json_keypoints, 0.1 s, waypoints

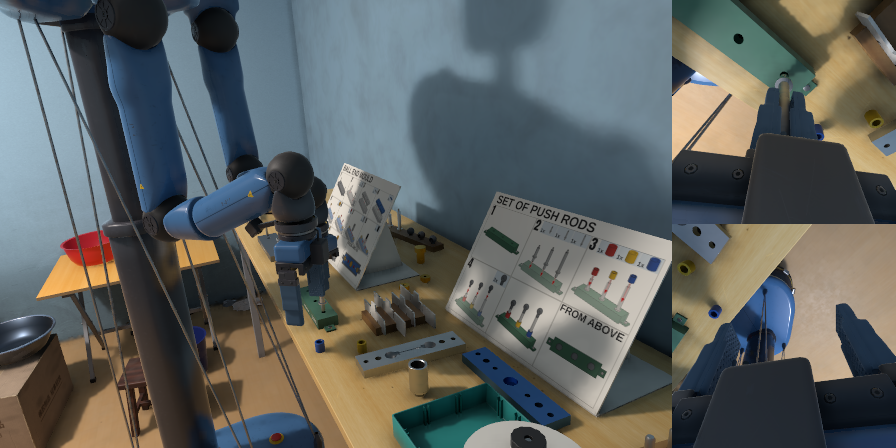R 341 -340 197, 0 0 -100, -22 -98 0, 94. L 319 -59 97, 0 0 -100, 82 -58 0, 11. Base. Camera 496 -1072 573, -12 94 -31, 99 9 -10
{"right": {"points": [341.0, -339.7, 316.7, 353.0, -284.5, 196.5, 328.3, -395.8, 196.9]}, "left": {"points": [319.6, -59.2, 216.9, 332.0, -68.3, 96.9, 306.8, -50.5, 96.9]}, "base": [0.0, 0.0, 0.000]}

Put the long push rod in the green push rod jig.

{"right": {"points": [340.6, -339.3, 317.1, 352.7, -284.1, 196.9, 328.0, -395.4, 197.3]}, "left": {"points": [320.7, -59.1, 202.9, 328.5, -64.8, 82.9, 312.1, -53.2, 83.0]}, "base": [-0.5, -0.1, 0.000]}
